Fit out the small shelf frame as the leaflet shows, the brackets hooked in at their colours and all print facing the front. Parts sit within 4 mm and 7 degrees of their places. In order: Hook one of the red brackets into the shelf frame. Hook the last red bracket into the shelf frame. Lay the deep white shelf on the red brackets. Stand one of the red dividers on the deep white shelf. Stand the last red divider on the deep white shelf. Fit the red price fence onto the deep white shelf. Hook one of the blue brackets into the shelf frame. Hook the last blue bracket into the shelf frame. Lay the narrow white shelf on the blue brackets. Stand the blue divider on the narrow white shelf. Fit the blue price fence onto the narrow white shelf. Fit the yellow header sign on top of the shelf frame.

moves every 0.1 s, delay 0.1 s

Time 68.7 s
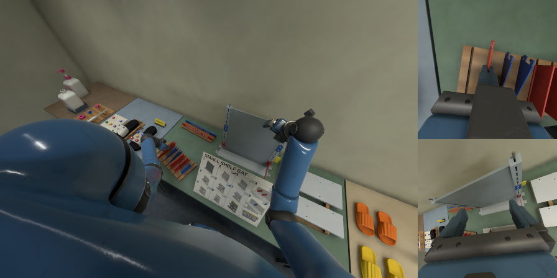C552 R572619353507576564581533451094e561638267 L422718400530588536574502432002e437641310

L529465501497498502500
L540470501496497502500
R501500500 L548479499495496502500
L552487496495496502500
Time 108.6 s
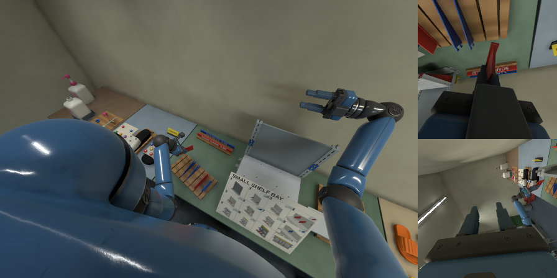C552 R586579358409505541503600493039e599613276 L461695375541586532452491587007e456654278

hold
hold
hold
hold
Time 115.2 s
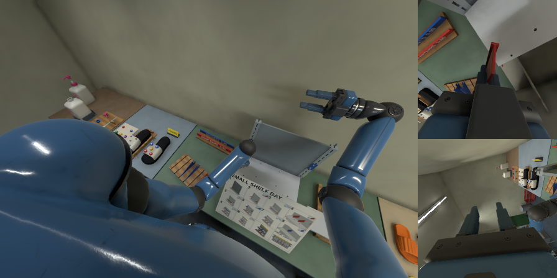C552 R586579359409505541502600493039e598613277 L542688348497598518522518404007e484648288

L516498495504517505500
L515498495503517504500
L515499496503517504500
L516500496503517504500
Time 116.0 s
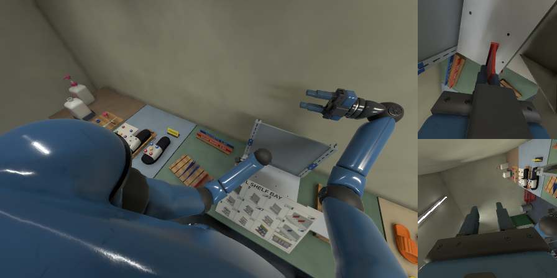C552 R586579359409505541502600493039e597613277 L555687344496595530472528408007e491646286

L516501495503517504500
L516500496503517505500
L516500496504517505500
L517500495504518504500
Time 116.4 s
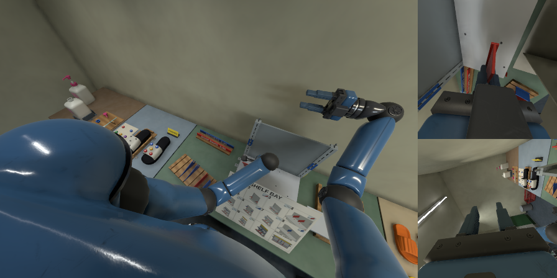C552 R586579359409505541502600493039e597613277 L562688342497593535447529420007e494645285

L517500495503518504500
L517500495503517505500
L517500495504517505500
L517500495504517504500
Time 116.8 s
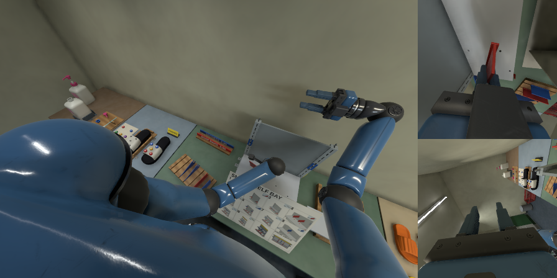C552 R586579359409505541502600493039e597613277 L571688340501591541424527442007e498643284

L516500495503517504500
L516500495503517505500
L517500495503517505500
L517501495503517504500
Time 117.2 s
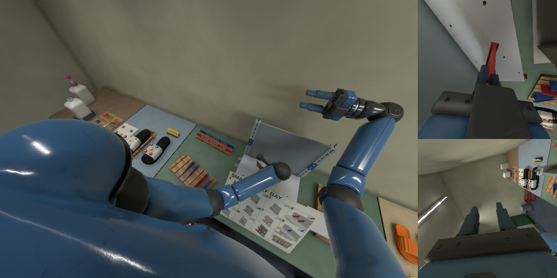C552 R586579359409505541502600493039e597613277 L577688338505589545411524462007e500642283

L517501494504517504500
L517500494504517505500
L517500495504517505500
L517501495503517504500
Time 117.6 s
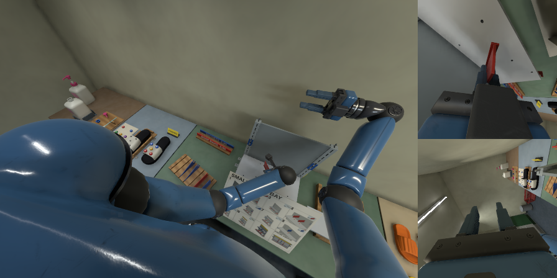C552 R586579359409505541502600493039e597613277 L585689336511587547402518488007e503641282

L517502495503517504500
L517502495503517505500
L517502496504517505500
L518504496504517504500
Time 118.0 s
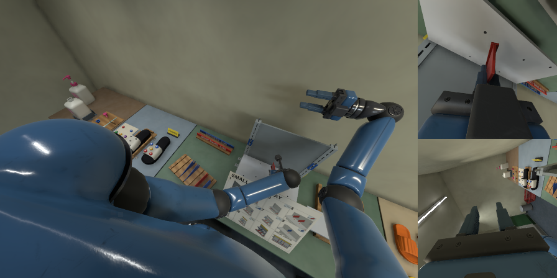C552 R586579359409505541502600493039e597613277 L594690334517586548402510518007e508638282

L518506496503517504500
L515507497503515504500
L512507499502512503500
L509506500502509502500
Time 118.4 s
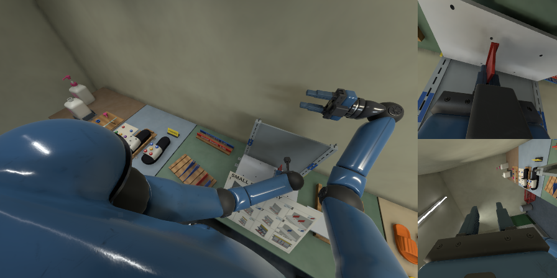C552 R586579359409505541502600493039e597613277 L600692333523585548408503539007e510636282

L506505501501506501500
L503502500
hold
hold
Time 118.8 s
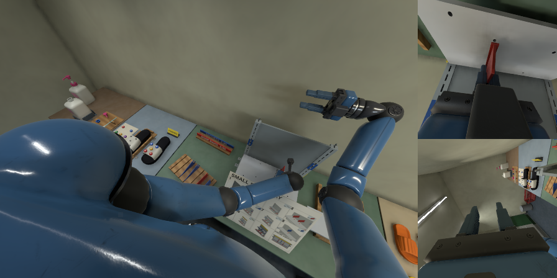C552 R586579359409505541502600493039e597613277 L603694333525585547412500547007e512634282

hold
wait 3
L500504503500500501500
L500508505
L500508503
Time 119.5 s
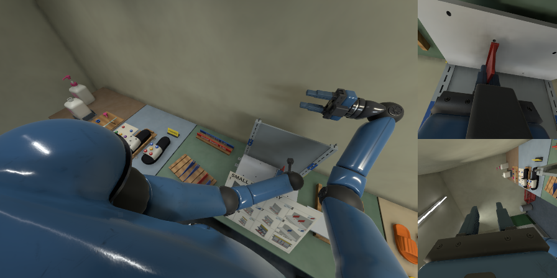C552 R586579359409505541502600493039e597613277 L603696334525585547412500547007e513634283

L500508501
L501507500
L501507499
L501506499
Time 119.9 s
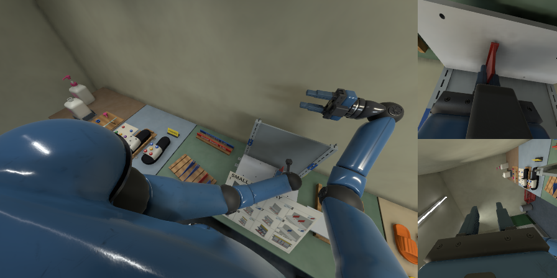C552 R586579359409505541502600493039e597613277 L604699334525585547412500547007e514633284

L501505499
hold
hold
hold
L500502500500500500513
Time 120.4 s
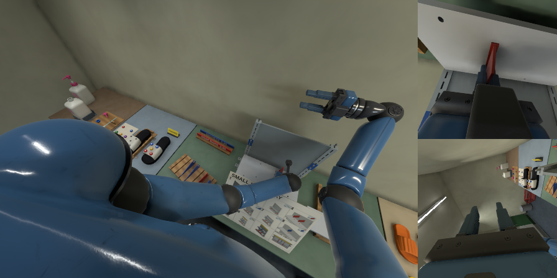C552 R586579359409505541502600493039e598613277 L604700334525585547412500547007e515632284

hold
hold
hold
hold
hold
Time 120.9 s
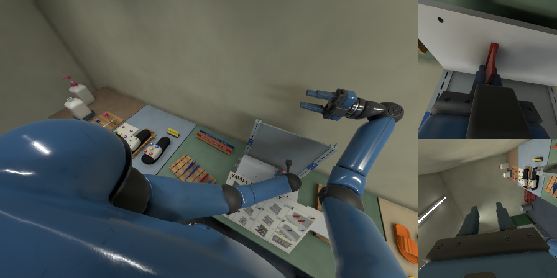C552 R586579359409505541502600493039e598613277 L604701334525585547412500547020e515632284

L500500499
hold
hold
hold
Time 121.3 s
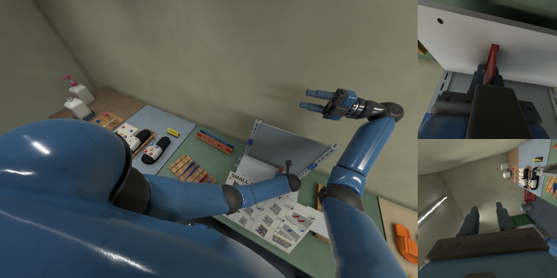C552 R586579359409505541502600493039e597613277 L604701334525585547412500547020e515632284

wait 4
L499500500
hold
hold
hold
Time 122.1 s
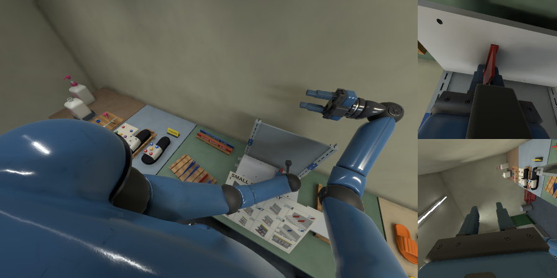C552 R586579359409505541502600493039e597613277 L604701334525585547412500547020e515632284

R504499499500501500500 L499489498500499500508
R508499498 L497477495
R508499497500502500500 L496469492500500499500
R505499497 L493467491499498498500
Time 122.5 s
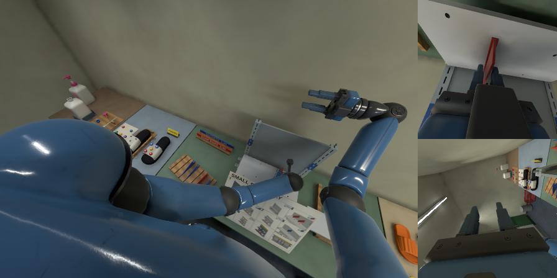C552 R588579358410505543502600493039e598613276 L603695332525585547411500547020e513634283

R502499498 L485467492497493496500
L476469494495488494500
L471475497494485493500
L470481499494483493500
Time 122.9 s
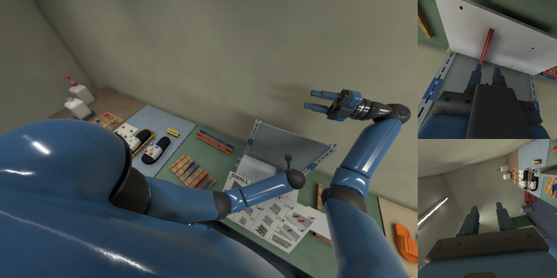C552 R589579358410505544502600493039e599613276 L595681329526585546407509535028e506640280

L470485499494483492500
L470486499494483492500
L470486499493483492500
L470486499493483492500
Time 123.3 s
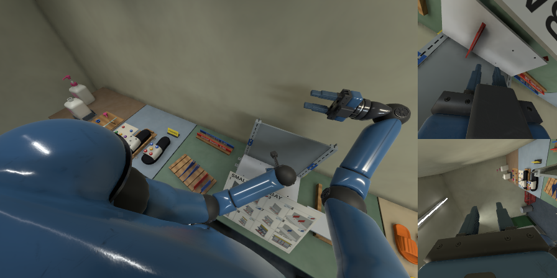C552 R589579358410505543502600493039e599613276 L582674328525586544403523509028e496645279

L470487499494484493500
L470487499494484493500
L470487499494483492500
L470488499494483492500
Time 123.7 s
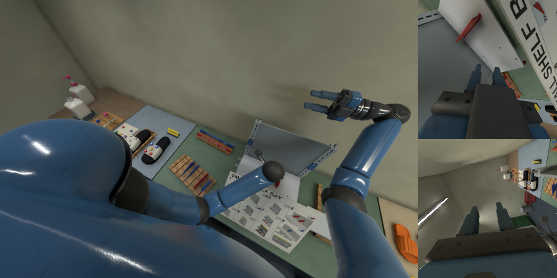C552 R589579358410505543502600493039e599613276 L569668328525588541408534483028e488649278

L470488499493484493500
L470487499493484493500
L470487499494484493500
L470488499494484493500
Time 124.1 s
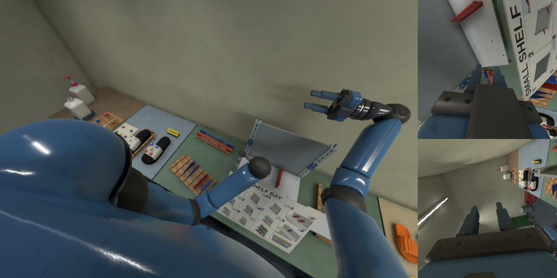C552 R589579358410505543502600493039e599613276 L556662327526589539420542457028e480652276

L470489498494483492500
L470490497494483492500
L469493497494484493500
L469495497493484493500
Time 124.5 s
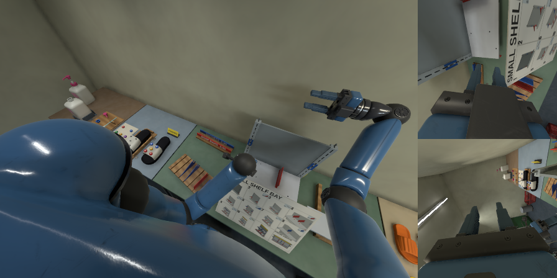C552 R589579358410505543502600493039e599613276 L542657326527589537439546435028e472653274

L469499497493484492500
L470503497494484492500
L471507498494483493500
L472511500494483493500
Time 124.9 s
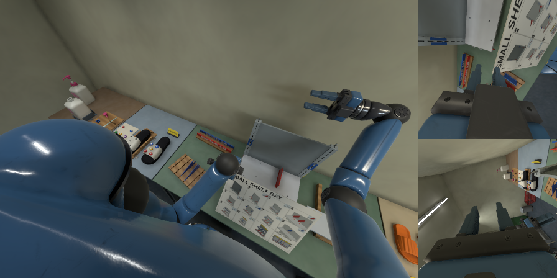C552 R589579358410505543502600493039e599613276 L529658325529589535463544418028e462655269

L473515502494484493500
L475518503494484493500
L477522505494484492500
L478524507494484492500
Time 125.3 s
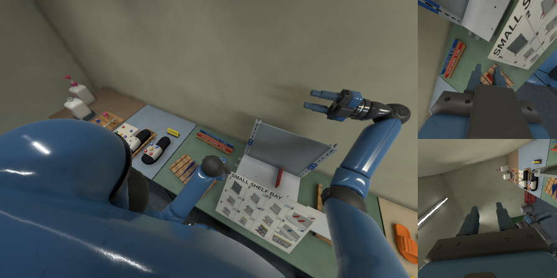C552 R589579358410505543502600493039e599613276 L518665326530589534490539408028e452655261

L479524507495483493500
L480525507495483493500
L481526508494484492500
L481526508494484492500
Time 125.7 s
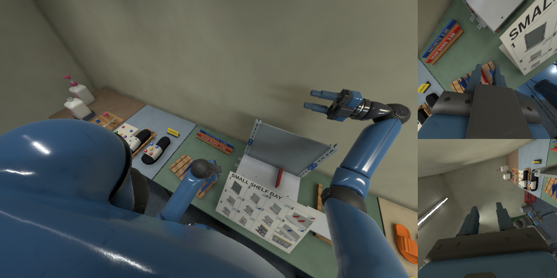C552 R589579358410505543502600493039e599613276 L509676329532588534517530406028e445653251

L481526508495483493500
L481526508495483493500
L481526508495484492500
L481526508495484492500
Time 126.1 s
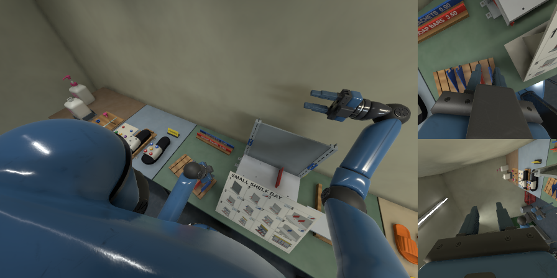C552 R589579358410505544502600493039e599613276 L500688333534587535544518412028e445651243

L481526508494483493500
L482526507494483493500
L484523507495485493500
L485519506496488494500
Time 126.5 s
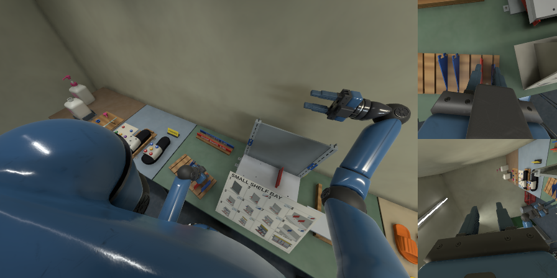C552 R589579358410505544502600493039e599613276 L492699336535587536566505425028e449651239

L489513504498491496500
L494508502499494498500
L497504501
hold
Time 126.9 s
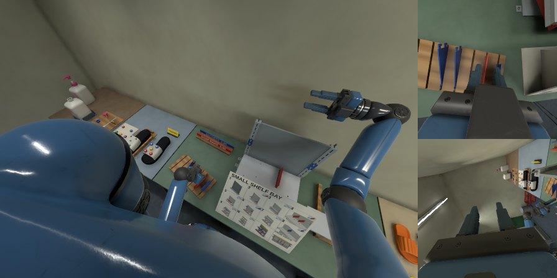C552 R589579358410505543502600493039e599613276 L488705338536586537574498433028e451650238

hold
hold
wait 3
L502509501
L504519503500501501500
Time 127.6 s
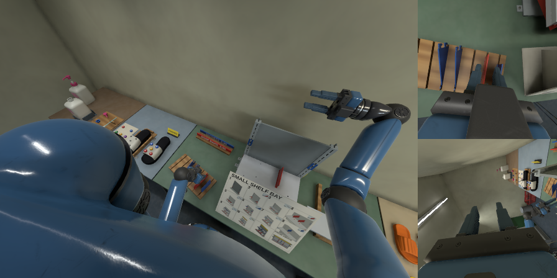C552 R589579358410505543502600493039e599613276 L488705338535586538574499433028e451650238

L505523505
L504524505
L504524504
L504522504
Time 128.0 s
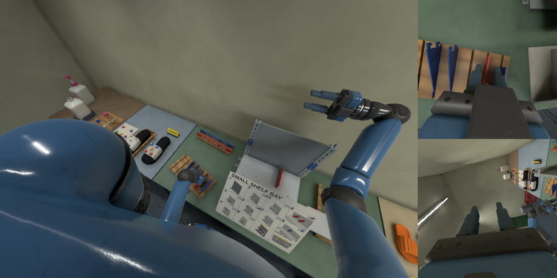C552 R589579358410505544502600493039e599613276 L490716340535586537574499432028e451651241

L503517503
L502512502
L501506501
hold
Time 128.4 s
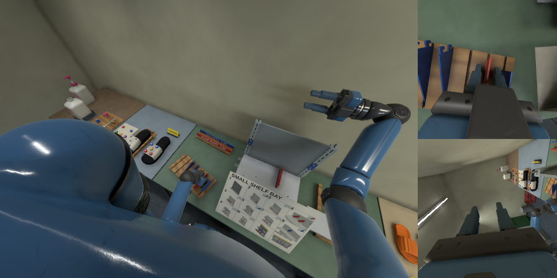C552 R589579358410505544502600493039e599613276 L492723341535586537574499432028e452652245

hold
L500500500500500500472
hold
hold
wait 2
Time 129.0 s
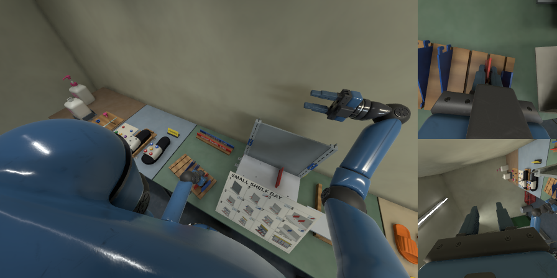C552 R589579358410505543502600493039e599613276 L492723342535586537574499432008e452652245

hold
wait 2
L500489500
L500478500501500500500
L505470501
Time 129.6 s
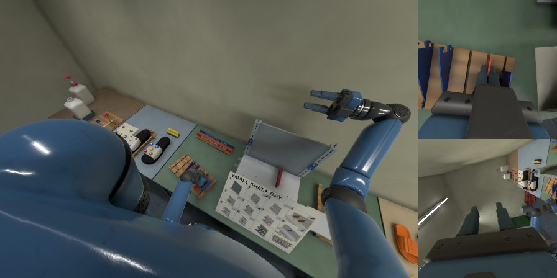C552 R589579358410505543502600493039e599613276 L492721342535586537574499432007e452652244

L512466503500499501500
L523464507499499501500
L532465511498498501500
L538468512497497501500
